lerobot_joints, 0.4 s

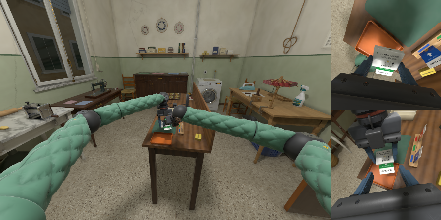R joints 83 28 -83 103 50 -65 52, 869 80 964, 62 34 -71, 49 -87 0, 72. L joints 87 26 -86 68 100 -97 68, 934 119 917, -23 -10 -97, 43 -90 0, 70. Torso joints 587. Camera 158 13 1382, 91 12 -40, 13 -99 0
{"right_j1.pos": 82.7, "right_j2.pos": 27.8, "right_j3.pos": -82.7, "right_j4.pos": 103.3, "right_j5.pos": 49.9, "right_j6.pos": -64.6, "right_j7.pos": 51.9, "right_grip.pos": 65, "left_j1.pos": 87.3, "left_j2.pos": 25.9, "left_j3.pos": -85.8, "left_j4.pos": 67.9, "left_j5.pos": 99.6, "left_j6.pos": -97.2, "left_j7.pos": 68.2, "left_grip.pos": 63, "t1.pos": 587.4}

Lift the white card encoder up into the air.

{"right_j1.pos": 82.6, "right_j2.pos": 27.7, "right_j3.pos": -82.8, "right_j4.pos": 103.3, "right_j5.pos": 49.7, "right_j6.pos": -64.6, "right_j7.pos": 52.0, "right_grip.pos": 65, "left_j1.pos": 86.9, "left_j2.pos": 26.8, "left_j3.pos": -85.1, "left_j4.pos": 69.3, "left_j5.pos": 100.0, "left_j6.pos": -96.2, "left_j7.pos": 72.6, "left_grip.pos": 55, "t1.pos": 587.4}
